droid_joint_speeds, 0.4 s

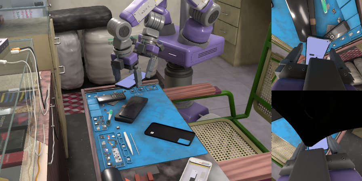R joints -67 61 -29 101 -18 14 52, 445 185 748, 48 13 -87, 25 -97 0, 72. L joints 2 50 -2 76 -18 65 22, 523 205 744, -17 -4 -98, 25 -97 0, 94. Torso joints 60. Camera 1161 1048 1239, -56 -69 -46, -77 64 -3

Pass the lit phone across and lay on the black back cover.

[0.00, 0.00, 0.00, 0.00, 0.00, 0.00, 0.00, 0.45, 0.00, 0.00, 0.00, 0.00, 0.00, 0.00, 0.00, 0.43, 0.000]
